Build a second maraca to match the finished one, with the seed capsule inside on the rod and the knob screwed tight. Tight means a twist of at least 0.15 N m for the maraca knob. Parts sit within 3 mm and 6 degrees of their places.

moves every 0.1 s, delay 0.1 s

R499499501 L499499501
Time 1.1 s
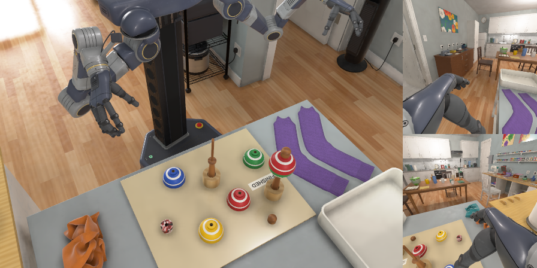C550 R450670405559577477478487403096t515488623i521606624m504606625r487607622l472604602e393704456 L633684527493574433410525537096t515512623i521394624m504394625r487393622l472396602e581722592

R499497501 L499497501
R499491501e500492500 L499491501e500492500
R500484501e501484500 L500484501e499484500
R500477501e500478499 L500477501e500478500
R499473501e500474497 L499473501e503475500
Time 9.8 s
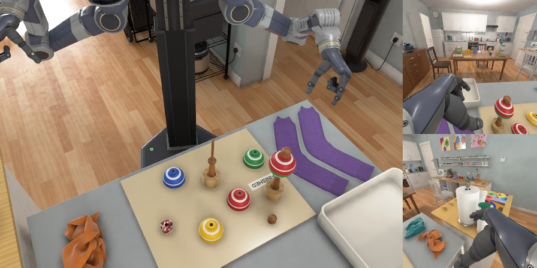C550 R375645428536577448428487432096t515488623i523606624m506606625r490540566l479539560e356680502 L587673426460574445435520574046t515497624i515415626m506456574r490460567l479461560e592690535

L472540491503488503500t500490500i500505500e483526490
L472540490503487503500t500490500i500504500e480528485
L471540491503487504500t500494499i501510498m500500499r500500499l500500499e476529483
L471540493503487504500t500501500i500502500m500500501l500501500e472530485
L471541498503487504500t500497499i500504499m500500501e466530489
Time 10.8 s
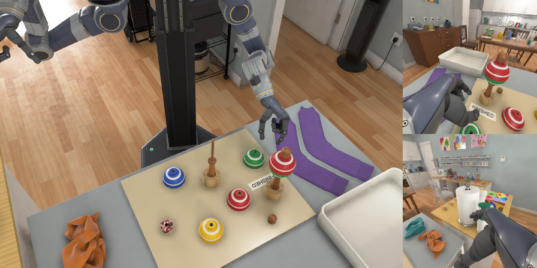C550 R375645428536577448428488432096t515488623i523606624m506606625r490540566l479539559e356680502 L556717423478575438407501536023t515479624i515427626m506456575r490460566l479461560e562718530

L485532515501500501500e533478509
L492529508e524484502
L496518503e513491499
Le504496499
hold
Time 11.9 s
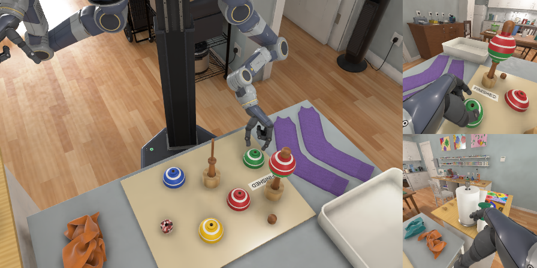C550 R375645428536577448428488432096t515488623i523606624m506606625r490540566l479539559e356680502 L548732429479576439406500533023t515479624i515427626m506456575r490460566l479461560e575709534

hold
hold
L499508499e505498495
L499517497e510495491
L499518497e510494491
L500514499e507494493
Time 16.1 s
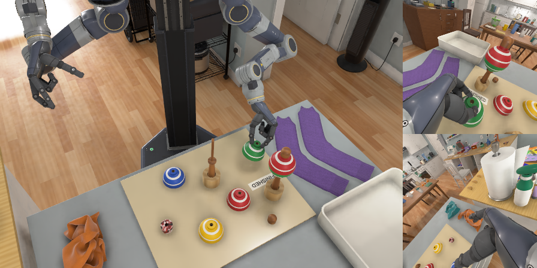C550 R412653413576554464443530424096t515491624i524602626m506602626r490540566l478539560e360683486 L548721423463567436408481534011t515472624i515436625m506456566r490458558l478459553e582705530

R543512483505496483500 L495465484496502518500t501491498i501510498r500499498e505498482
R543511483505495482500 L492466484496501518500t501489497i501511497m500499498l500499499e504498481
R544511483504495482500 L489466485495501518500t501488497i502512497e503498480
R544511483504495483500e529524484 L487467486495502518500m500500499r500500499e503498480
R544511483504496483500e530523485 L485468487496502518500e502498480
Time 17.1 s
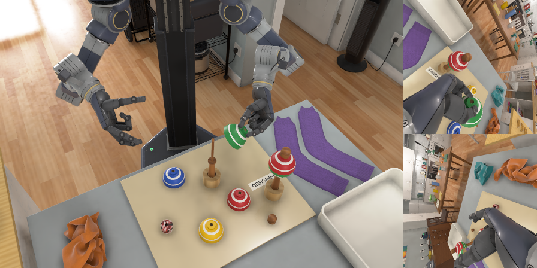C550 R462663395599497485490567426096t515491624i524602626m506602626r490540566l478539560e387704469 L531685407428519433441434545010t515471624i515437625m506455563r490457556l478458551e584703509

R539504498503496485500 L471476491496502519500
R531502502503497488500 L470477491496502518500e489505481
R517500503502499493500 L468479492496501518500e488505482
R505499502500500498500 L466482492496501518500t502490498i501510497e484508483
L464485491495502518500t502488497i501512496e480511484
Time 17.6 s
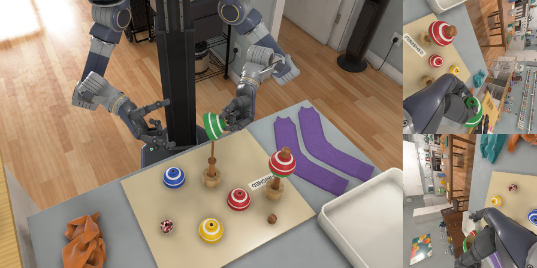C550 R479664394597478490509571430096t515491624i524602626m506602626r490540566l478539560e398710468 L515671402425488435468420551010t515471624i515437625m506455563r490457556l478458551e578705498

R498499501 L463487491495502517500t502490498i501510497e478511485
L467490490496501516500t502488497i502511496e474513487
L472493491497501514500e470515491
L484497495498501508500e479511496
L495499500
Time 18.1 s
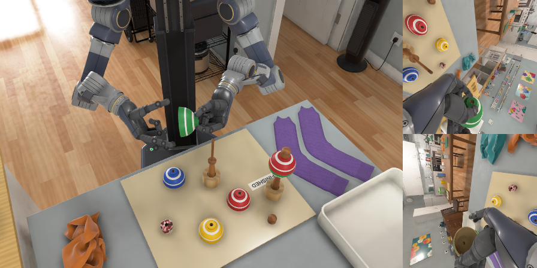C550 R478664394597478489508571430096t515491624i524602626m506602626r490540566l478539560e398710468 L498665396430463439493418557010t516471624i515437625m506455563r490457556l478458551e565712491

Lt500490497i501509497
Lt500494499i500506499
Lt500496499i500504499m500500501r500500501l501501501
Li501505499m500500502r500500502l501501502
hold
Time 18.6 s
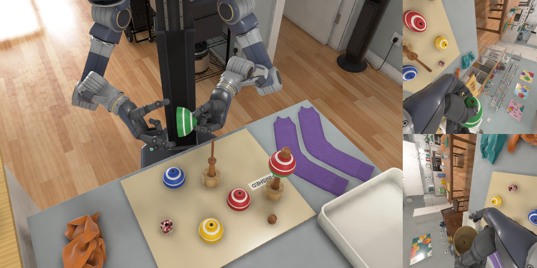C550 R478664394597478490508571430096t515491624i524602626m506602626r490540566l478539560e398710468 L498665396430463439493418557011t515471624i515436625m506455563r490457556l478459551e563713491

R500499502
hold
hold
hold
R506502505500504497500
R511505508501508495500
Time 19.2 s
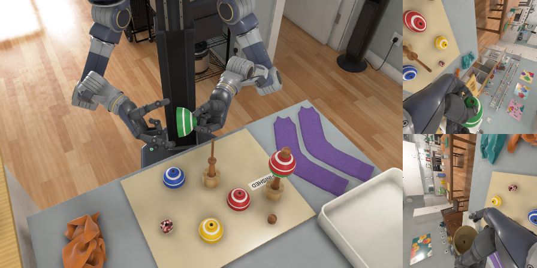C550 R478664394597478489508571430096t515491624i524602626m506602626r490540566l478539560e398710468 L498665396430463439493418557011t515471624i515436625m506455565r490457558l478459552e563713491

R513504508501507496500
R512501505500504497500
R511500503
R510499502e500497495
Re498497495
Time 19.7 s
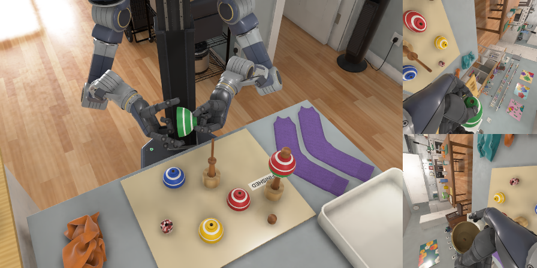C550 R485666396594472480506571430096t515491624i524602626m506602626r490540566l478539560e403715472 L498665396430463439493418557011t515471624i515436625m506455565r490457558l478459552e563713491

R501499501
hold
Rt500505501i500498500m500497500
Rt500506501i500497500m500496500
Rt500505500i500497500m500496500
Rt500503500i500496500m500496500
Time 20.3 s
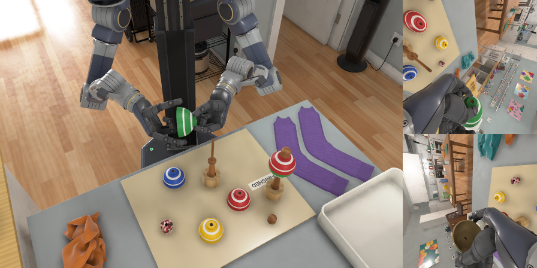C550 R486665396594472480506571430090t515495625i524600626m506600626r490540566l478539560e403714471 L498665396430463439493418557011t515471624i515436625m506455565r490457558l478459552e563713491

Rt500503500i500496500m500496500
Rt500504500i500497500m501495500
Ri500497500m501495500
Rt500503500i500497500m500495500
Rt500503500i500497500m500495500
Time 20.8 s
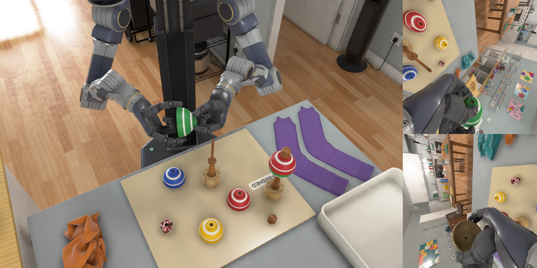C550 R486665396594472480506571430077t515501625i524594626m507592626r490540566l478539560e403714471 L498665396430463439493418557011t515471624i515436625m506455565r490457558l478459552e563713491

Rt500503500i500497500m500495500
Rt500499500i500501500m500500499
Rt500504500i500499500m500498499l501500499
Rt500510500i499497500m500496499r500500497l501500497
Rt500514500i499494500m500494500
Rt500512500r500500497l501500497
Rt500513500i500493500m500491500r500500497l501500497
Rr500500497
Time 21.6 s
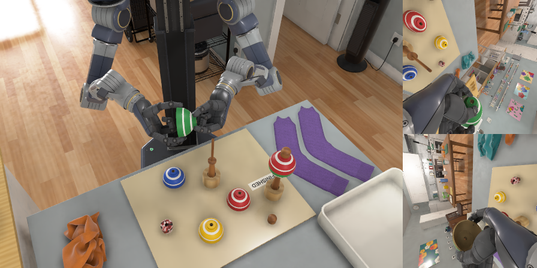C550 R486665396594472480506571430071t515505624i524591625m506590625r490540563l479539557e403714471 L498665396430463439493418557011t515471624i515436625m506455565r490457558l478459552e563713491

Rr500500497l500500498
Rr500500497l500500498
Lt501497499i500504499m500500501l500500501
Rt501513500r500501498l500501498 Lt500499500i500501500l500500501
Lt500501500i500499500m500500499l500500499
Lt500502500i500498500m500500499l500500499
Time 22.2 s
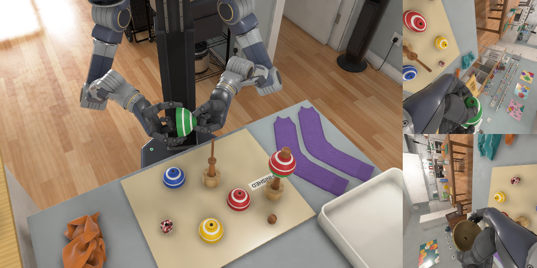C550 R486665396594472480506571430071t515504624i524590625m506589625r491540558l479540552e403714471 L498665396430463439493418557012t515472624i515435625m506455565r490457558l478459553e563713491

Rr499501499l500501499 Lt500503500i500497500
Lt500504500i500496500
Lt500506500i500494500m500499503r500502503l500500502
Rr500501499l500501499 Li500495500m500500506r500502504l500500503
Lm500500506r500501502l501501503
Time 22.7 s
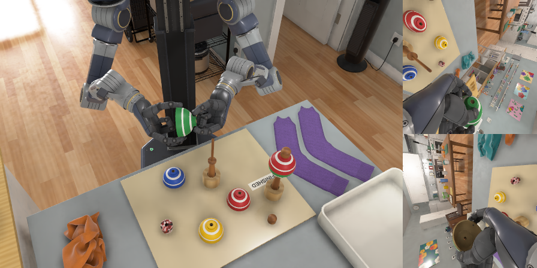C550 R486665396594472480506571430071t515504624i524590625m506589625r490541557l478541551e403714471 L498665396430463439493418557021t515478624i515429625m506455566r490459560l478459553e563713491

Lm500501505r500500502
R499499502500500501500 L502499501m500501504r500500502l501502503
R491499503499499505500 L512498501501500498500
R482498505498498510500 L523498502501499495500r500500502l500501503
R483496510497497514500 L527499504501499490500m500500501r500500502
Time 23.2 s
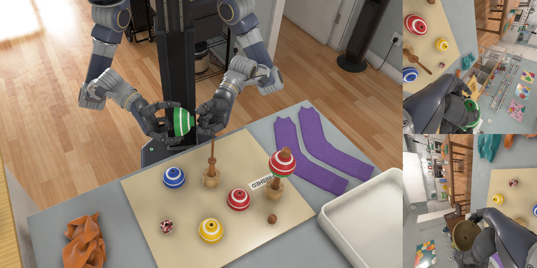C550 R483666397596477482503571429071t515504624i524590625m506589625r490542556l478542551e401714471 L501665396430465438491418557023t515480624i515427626m507456573r490459563l479461558e564713491

R490495515496497517500 L524500506502498485500t500504500i499496500r500500502e522484499
R498494517495496518500 L522501507503498483500r500500502
R505493517495496518500 L521504507503498482500i500497500
R511494515496496519500 L520506508503498482500
R515495513496496519500e495465468 L519507509503498482500
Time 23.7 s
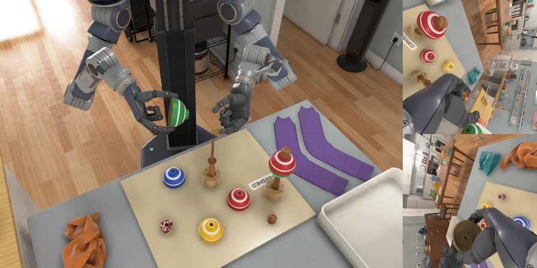C550 R481664404599507488486563424071t515504624i524590625m506589625r490542556l478542551e394704463 L514667399425488435466422553028t515483624i515423626m507456574r490459566l478461559e575706492

R518496509495496518500e499464468 L518507510503498483500
R519497507495496518500 L517508510503499483500
R520499505496496518500 L516509511503499482500e515486503
R520500503496496518500 L515510511503498482500e514486504
R519502502496496518500 L514510511503498482500e512488503
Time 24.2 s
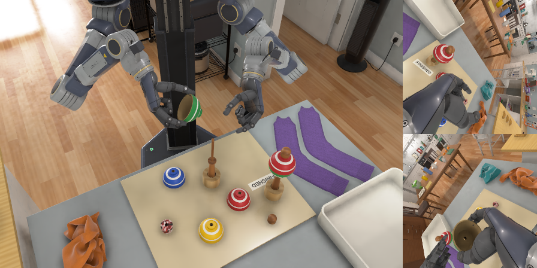C550 R491664408591540494472550418071t515504624i524590625m506589625r490542556l478542551e395685446 L524673404428517433440435548029t515483624i515423626m507456574r490459566l478461559e583699493

R519503501495497519500 L514510512503498483500e511488503
R519504500495497518500 L513510512503498483500
R519504499496496518500 L513511512503498482500
R518506498496496518500 L513511512503498482500
R518507498495497518500 L512511512503498482500
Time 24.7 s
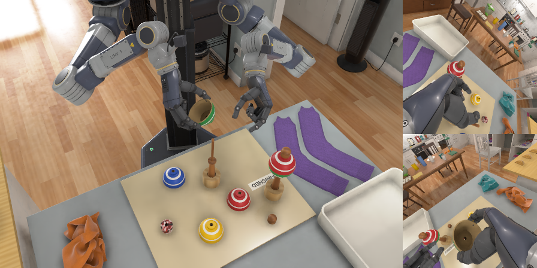C550 R501668407572569495464532412071t515504624i524590625m506589625r490542556l478542551e407668435 L532680410440543432421456542029t515483624i515423626m507456574r490459566l478461559e588693495

R516509497495497518500e527474492 L512511512503499482500e509487503
R515510497496496518500 L512511511503498483500e509488503
R512512497496496518500 L512511512502498483500e507488503
R510514498495497519500 L511511512503498482500
R506516499495497518500 L512511512503498482500
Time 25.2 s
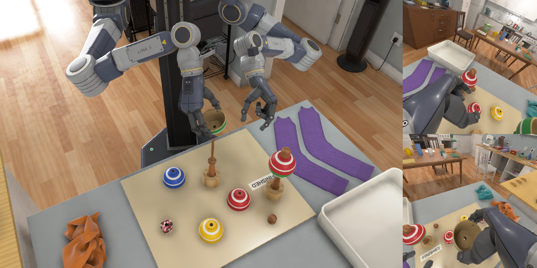C550 R508675405545589493462512408071t516504624i524590625m506589625r490542556l478542551e421655431 L540687416460562433409483538029t515483624i515423626m507456574r490459566l478461559e593687498

R503516501496496517500 L510510510503499484500
R500510501497498510500 L506506507502499490500
L501502503
R498499501500500500500
hold
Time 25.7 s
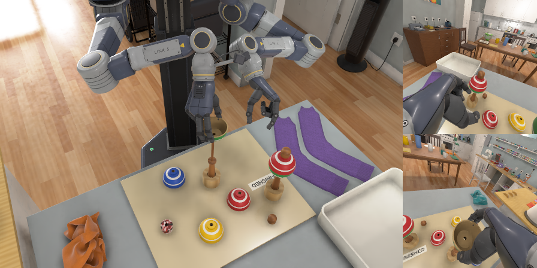C550 R509680404527596489465500407071t516504624i524590625m506589625r490542556l478542551e429651431 L545691419474571434407499536029t515483624i515423626m507456574r490459566l478461559e595684498

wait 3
L498499501
hold
R499500501
hold
hold
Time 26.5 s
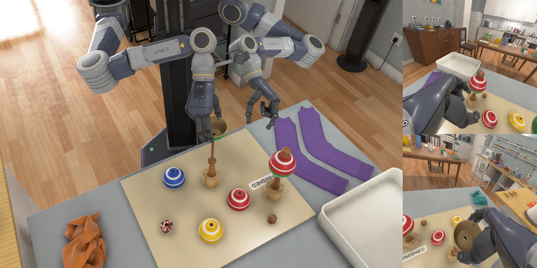C550 R509681404527596490465500406071t516504624i524590625m506589625r490542556l478542551e429651431 L544691419474571434407499536029t515483624i515423626m507456574r490459566l478461559e595684498

hold
R498502501500500501500
R498505501501500502500
R498507501
R498509502500500501500
R498513501e498504500
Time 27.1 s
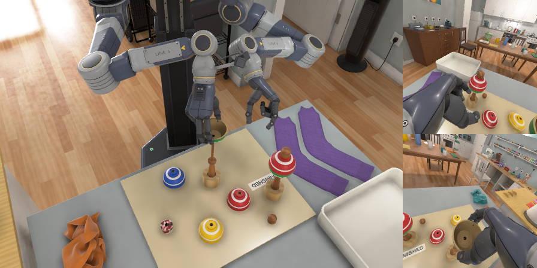C550 R509683405525596491465500406071t516504624i524590625m506589625r490542556l478542551e430652431 L544691419474571434407499536029t515483624i515423626m507456574r490459566l478461559e595684498

R499517501
R499521501
R499525501
R499528501
R498529501e496512501
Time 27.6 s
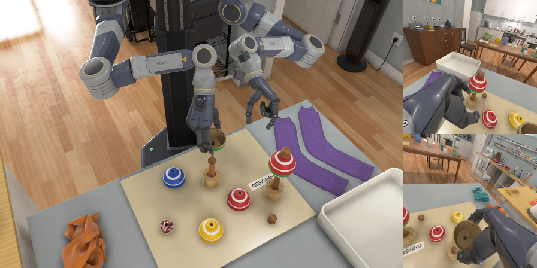C550 R509695405524597491465500406071t516504624i524590625m506589625r490542556l478542551e429657431 L544691419474571434407499536029t515483624i515423626m507456574r490459566l478461559e595684498

R498528501
R499526501
R499520501
R499512501
R498505501
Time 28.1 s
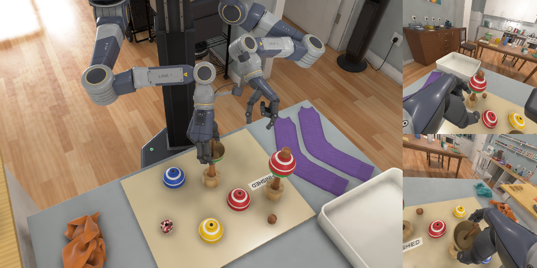C550 R509708405524597491465500406071t516504624i524590625m506589625r490542556l478542551e428664432 L544691419474571434407499536029t515483624i515423626m507456574r490459566l478461559e595684498

hold
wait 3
Rt500510500i500496500m500494499r500501500
Rt500503500i500499500m500498500
Rt500499500i500501500m500501500r500499500
Rt500498500i500502500m500502500r500499500
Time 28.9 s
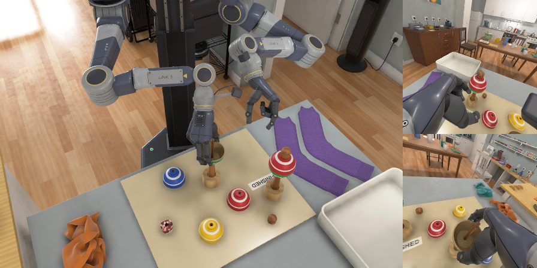C550 R508709405524597491465500406072t515503624i524591625m506589625r490543556l478542551e427665432 L544691419474571434407499536029t515483624i515423626m507456574r490459566l478461559e595684498

Rt500497500i500503500m500503500
Rt500496500i500504500m500504500
Rt500492500i500508500m500509500r500500503l500498504
Rr500499503l500499503
Ri499503500r500499507l501498505
